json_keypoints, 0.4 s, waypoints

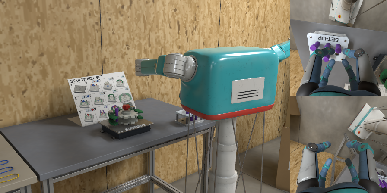R 280 -402 1002, 0 -1 -100, 20 98 -1, 56, tips 0 -35 123, 34 0 123, 0 35 123, -34 0 123. L 350 -11 992, -1 0 -100, -89 46 1, 30, tips 0 22 123, 22 0 123, 0 -22 124, -22 0 123. Base. Camera -1125 1016 1494, 86 -44 -25, -45 -89 0
{"right": {"points": [280.7, -401.2, 1121.7, 272.8, -439.6, 1002.1, 287.9, -365.2, 1001.3], "thumb": [0.0, -34.8, 123.4], "index": [34.5, 0.0, 123.1], "middle": [0.0, 34.5, 123.1], "ring": [-34.4, 0.0, 123.5]}, "left": {"points": [351.3, -11.0, 1111.8, 328.0, 0.7, 992.0, 372.4, -22.6, 991.6], "thumb": [0.0, 21.9, 123.4], "index": [21.9, 0.0, 123.4], "middle": [0.0, -21.7, 123.5], "ring": [-21.7, 0.0, 123.2]}, "base": [0.0, 0.0, 0.000]}

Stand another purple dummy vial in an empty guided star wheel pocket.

{"right": {"points": [280.6, -401.1, 1121.8, 272.7, -439.3, 1002.2, 287.6, -365.4, 1001.4], "index": [34.6, 0.0, 123.1], "middle": [0.0, 33.9, 123.2], "ring": [-34.3, 0.0, 123.5]}, "left": {"points": [350.2, -11.6, 1081.5, 326.7, 0.2, 961.7, 371.5, -23.2, 961.3], "thumb": [0.0, 22.0, 123.3], "index": [22.0, 0.0, 123.3], "middle": [0.0, -22.0, 123.7], "ring": [-21.8, 0.0, 123.2]}, "base": [-0.1, 0.0, 0.000]}
